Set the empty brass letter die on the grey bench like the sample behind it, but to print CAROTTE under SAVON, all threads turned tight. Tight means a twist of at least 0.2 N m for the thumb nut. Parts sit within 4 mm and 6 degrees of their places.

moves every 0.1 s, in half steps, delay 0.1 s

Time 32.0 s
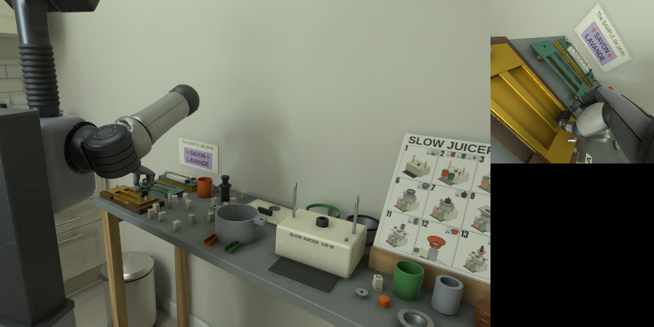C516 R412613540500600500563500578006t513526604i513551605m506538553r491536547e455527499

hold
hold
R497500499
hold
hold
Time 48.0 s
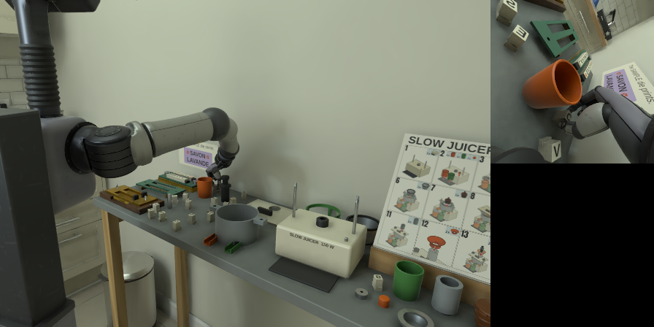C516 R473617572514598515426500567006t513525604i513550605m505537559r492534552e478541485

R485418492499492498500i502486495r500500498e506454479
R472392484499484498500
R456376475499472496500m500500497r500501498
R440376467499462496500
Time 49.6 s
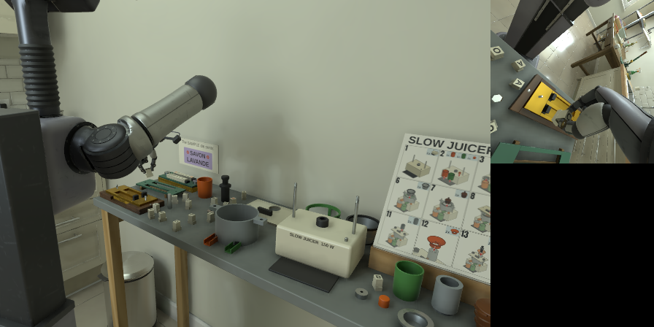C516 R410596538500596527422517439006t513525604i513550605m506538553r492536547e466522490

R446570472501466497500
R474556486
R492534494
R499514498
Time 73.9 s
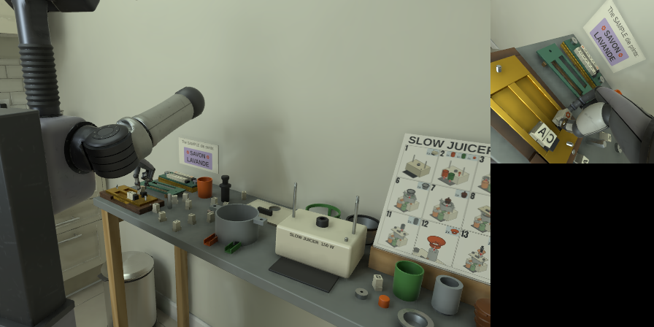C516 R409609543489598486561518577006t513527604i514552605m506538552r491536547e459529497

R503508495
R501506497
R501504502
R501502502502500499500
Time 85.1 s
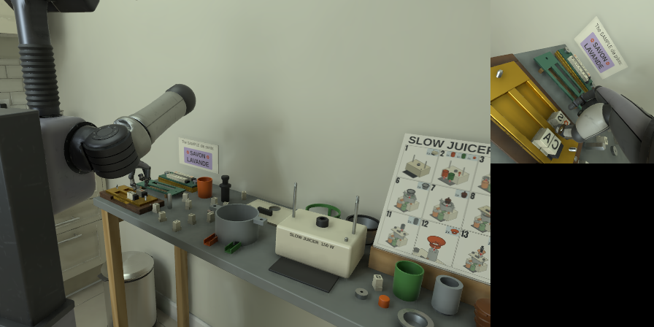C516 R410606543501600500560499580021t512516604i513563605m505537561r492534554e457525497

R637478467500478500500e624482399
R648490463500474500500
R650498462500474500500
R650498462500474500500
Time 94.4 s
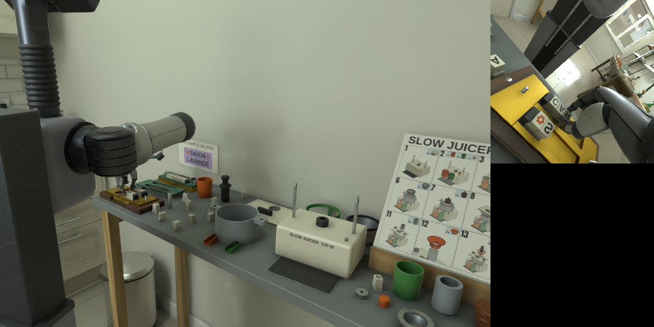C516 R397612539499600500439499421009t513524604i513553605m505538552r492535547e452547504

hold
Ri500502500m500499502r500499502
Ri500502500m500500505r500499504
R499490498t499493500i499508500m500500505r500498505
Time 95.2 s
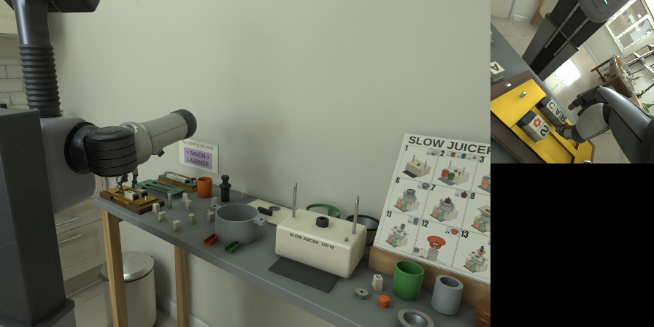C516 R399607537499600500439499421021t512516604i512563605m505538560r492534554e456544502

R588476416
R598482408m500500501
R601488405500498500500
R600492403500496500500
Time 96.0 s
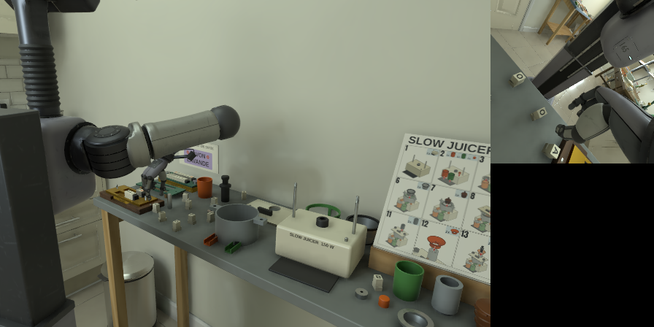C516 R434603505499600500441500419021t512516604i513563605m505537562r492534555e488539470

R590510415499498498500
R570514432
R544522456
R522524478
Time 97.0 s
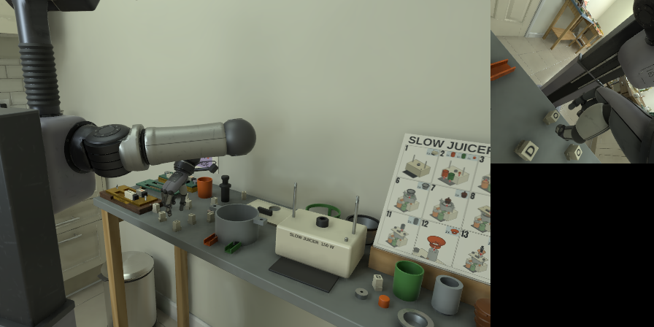C516 R449608491500600500442500419021t512516604i513563605m505537562r492534555e495543452

hold
hold
R501510496500502500500i500499500
R503522491500504500500t501505500i501494499m500500499r500500499
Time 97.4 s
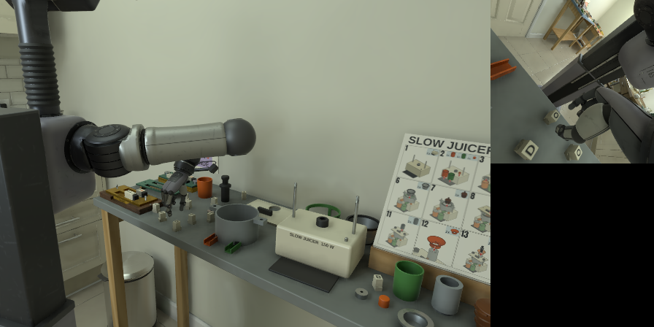C516 R449609491500600500442500418021t512516604i513563605m505537562r492534555e495543452

R504532488t500502501i500497500m500500501r500501500
R503532491t500503500i500497500m499500500r500501500
R501530496500502500500t500507499i500493499m500500499r500500499
R497526499t500504500i500496500m500500501r500499500
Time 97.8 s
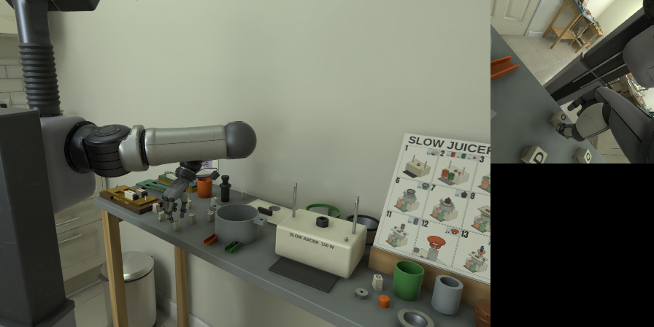C516 R450614489500600500441500419014t512520604i513558605m505537562r492534555e495545451

R498518501t500503500i500496500m500500501
Rt500502501i500498501r500500501
Rt500503500i500496500
Rt500504500i500495500
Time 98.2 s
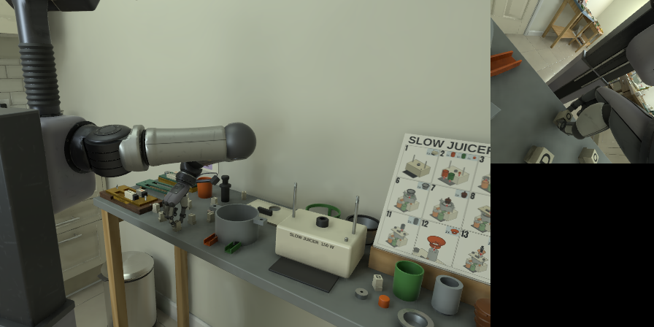C516 R450617489500600500441500419008t513524605i513553606m505536563r492534556e495545452

Rt500503500i500498500
Rt501505499i501495499m500500499r500500499
Rt501510497i502490496m500500497r500500497
Rt501514495i502486494
Ri502487495m500500497
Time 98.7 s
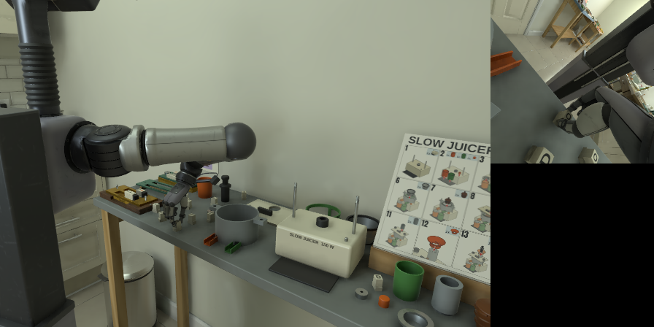C516 R450617489500600500441500420006t513526604i514551605m505537560r492534553e495545452

R498494501t501515496i502487496m500500497r500500498
R496476501r500500498
R491458505m500500497r500500498
R467450528501500497500
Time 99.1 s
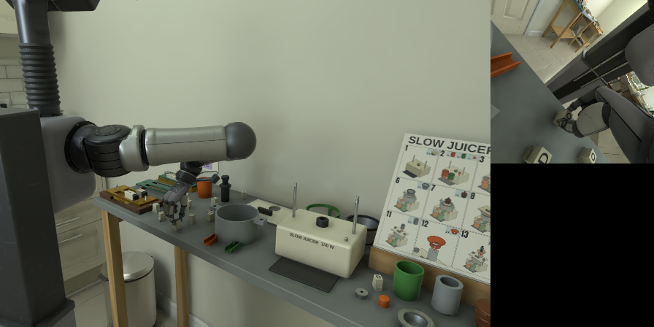C516 R450613490500600500441500420005t512527604i514552605m505537557r492534551e495544451

R436452555505502496500i502485495m500500497r500500498
R409460581506502494500
R395468594507502496500e452476620
R388474599507502496500t502514495m500501498r500501498e438482624
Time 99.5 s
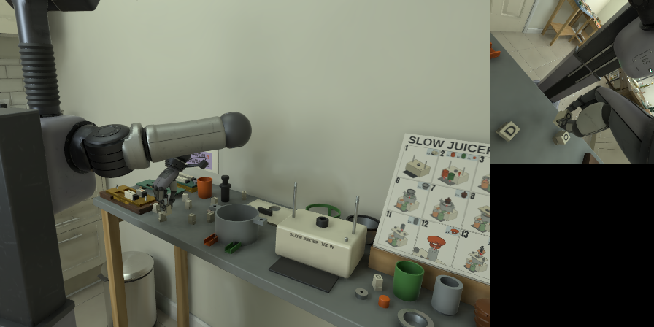C516 R437606502503600503440504420005t512526605i514552606m505537554r492534549e490539466

R386476600507502496500e429484617
R385474598509502495500e417486612
R386474600509504495500
R386476600509504495500t503514496r500501499
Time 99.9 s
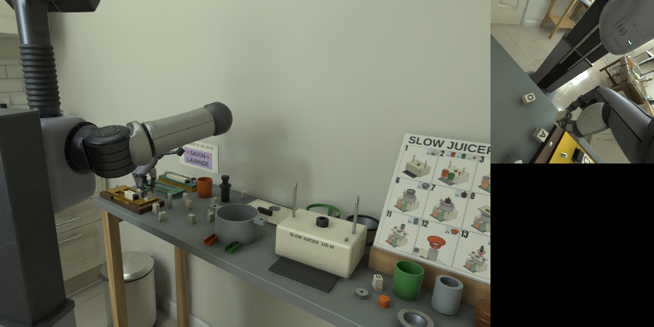C516 R417602520506600507439510421006t512526604i514552606m505538553r492535548e476537487

R388476599509502495500
R386476600509502495500
R393482595509502495500
R418512570507502496500e408524548
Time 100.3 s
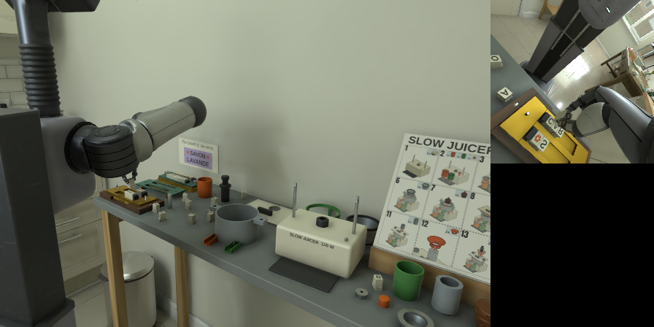C516 R397598537510599511439515423006t513526605i514551606m505538553r492536547e455535501

R453546541e444538529
R485562513504502499500
R502556499
R506534494
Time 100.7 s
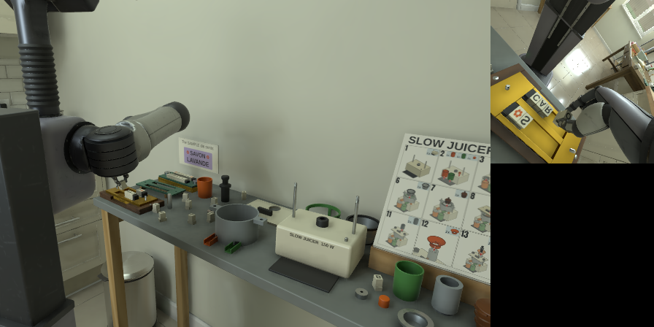C516 R392606542511598513438517423006t513526605i514551606m505538553r492536547e448541505

hold
hold
hold
hold
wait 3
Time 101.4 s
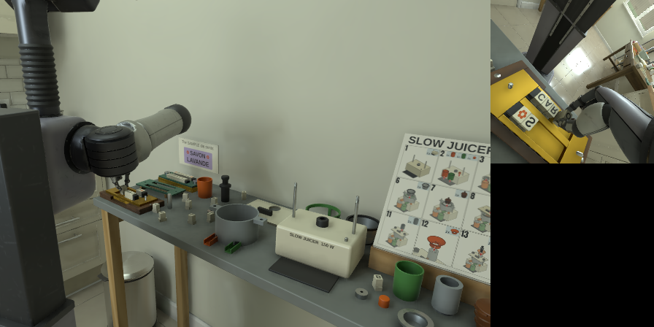C516 R392608542511598514438518424006t513526605i514551606m505538553r492536547e449542505

hold
R501500497503500501500
R503504497
R506506494505498503500
R504508494
R503508495
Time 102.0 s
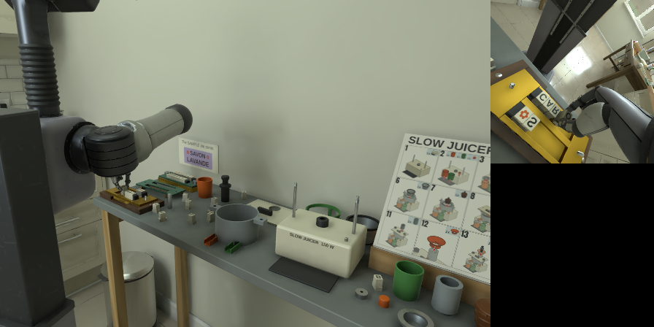C516 R393609541510598516438518424006t513526605i514551606m505538553r492536547e451542504

hold
R497502497
R497500497499500503500
R497500497496500506500
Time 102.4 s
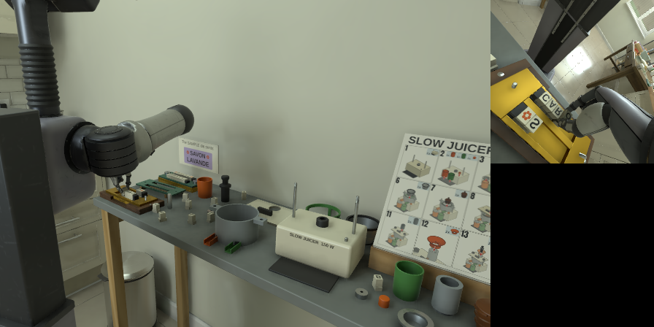C516 R393610541510598516438519423006t513526605i514551606m505538553r492536547e451542504

R500500500489502510500
R503500503482500515500
R504504505480500515500
R504504505482500515500
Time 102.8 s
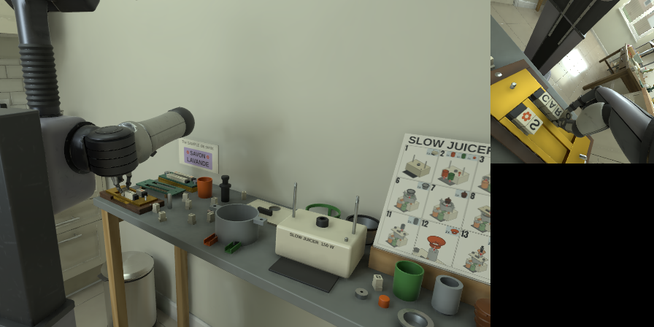C516 R393611541503600509437509423006t514526605i514551606m505538553r492536547e451546505

R503506503
R503508501495500504500
hold
hold
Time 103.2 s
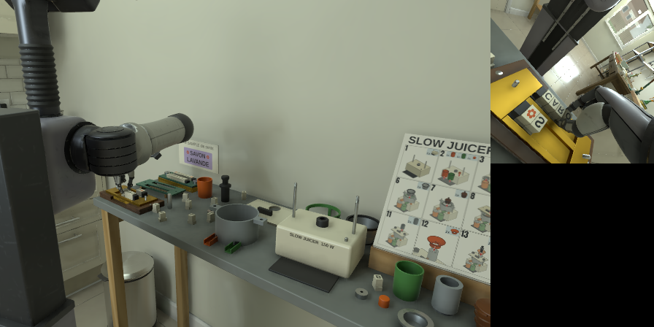C516 R394612542498600502437500422006t514526605i514551606m505538553r492536547e450549505

hold
Rt502512496i501489496
Rt501504499i500496499
Rt500499500i500501500
Rt500498500i500502500
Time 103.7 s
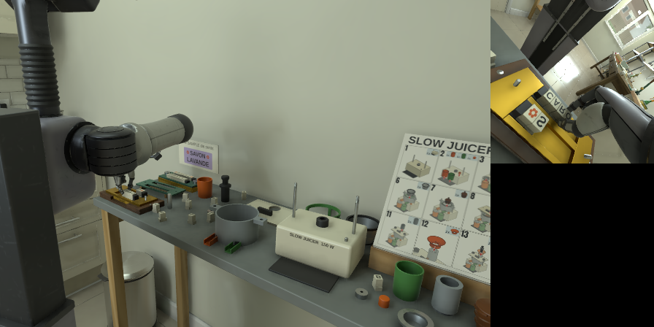C516 R394612542498600502437500422007t514525605i514552606m505538553r492536547e450549505

Rt500497500i500503500
Rt500496500i500504500
hold
Rt499499500i499502500m500499504r500499504
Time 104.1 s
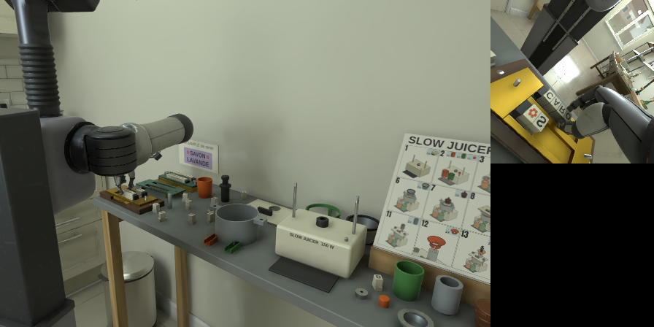C516 R394612542498600502437500422013t514522605i514556606m505538553r492536547e450549505

Rt499498500i499502500m500498506r500498505
R499482498t499495500i499506500m500499507r500498506
R505462496m500500503r500499505
R533452485m500500502
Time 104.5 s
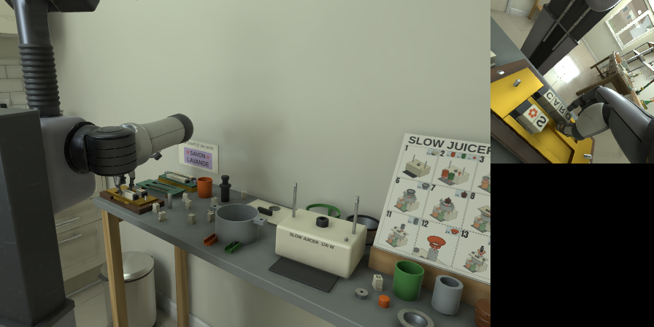C516 R394611542498600502437500422017t513518605i513561606m505536559r492534552e451547505

R569456468m500500503
R602468453499502498500e596478447
R623482444r500500501
R628492442497502499500
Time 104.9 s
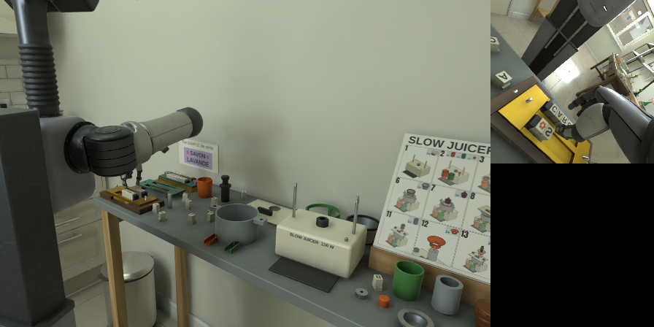C516 R407604536499600502436501423021t512516605i513563606m505536562r492534555e465543497

R630498442
R630498442
R630498442497502499500
R630498442e566502413
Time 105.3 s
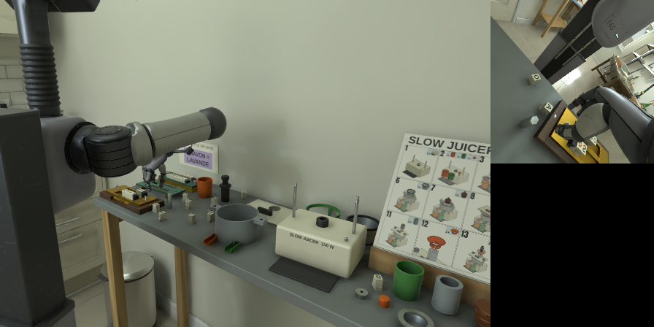C516 R431603526499600501436500423021t512516605i513563606m505536562r492533556e481541482

R628502442e557510413
R628504442
R628506442499502496500
R619506447
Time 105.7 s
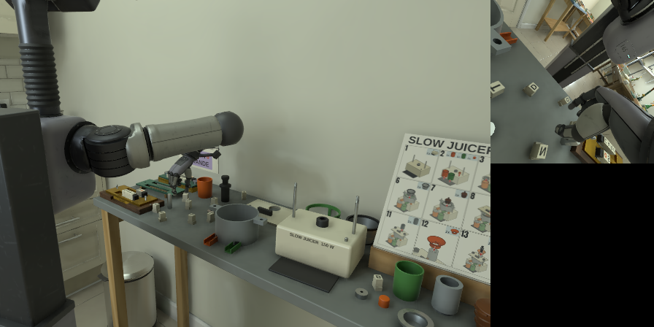C516 R454604516499600501435500424021t512516605i513563606m505536562r492533556e490542466

R606508452
R575514464497500499500
R544522479
R518520492
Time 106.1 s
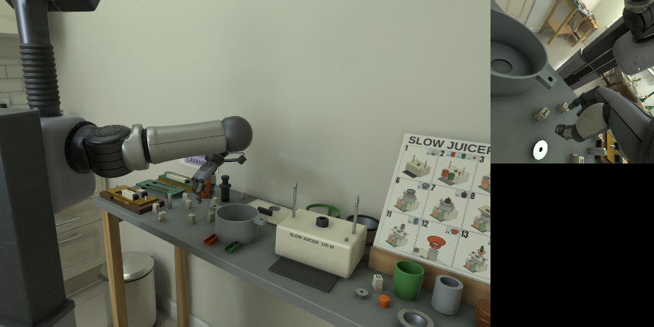C516 R472606508500600500434500424021t512516605i513563606m505536562r492533556e493543458

hold
hold
hold
hold
hold
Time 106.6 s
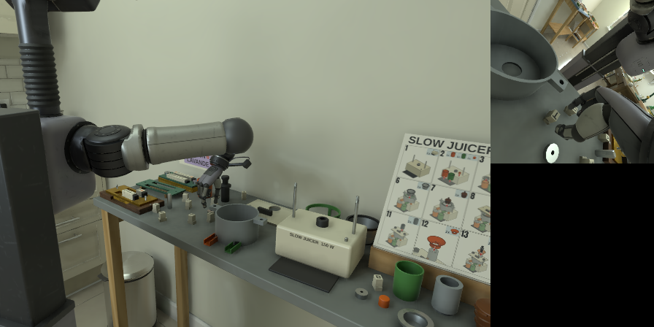C516 R473608508500600500435500424021t512516605i513563606m505536562r492533556e493544458

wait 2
R500510494t500503500i500497500
R501524489t500505499i500494499r500500499
R502532487t500503500i500497500r500501500
R501534489t500505499i500494499r500500499
R500530494t500502500i500497500r500500501
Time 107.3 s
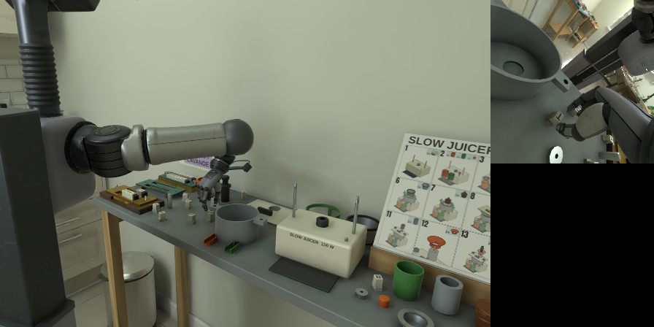C516 R474612506500600500434500425015t513520604i513559606m505536562r492534555e494545457

R499526498t500504500i500495500
R498516501i500496500
Rt500504500i500495500
Rt500504500i500495500
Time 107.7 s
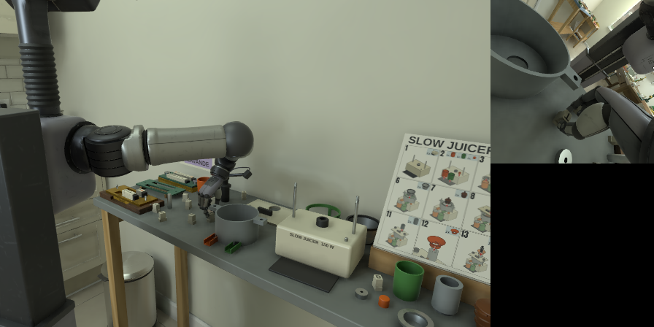C516 R474617506500600500434500424009t513524604i513554605m505536562r492534556e493546458

Rt500499500i500499500
Rt501505499i501495498m500500499r500500499
Rt501510497i502490496m500500498r500500497
Rt501514495i502487495m500500497
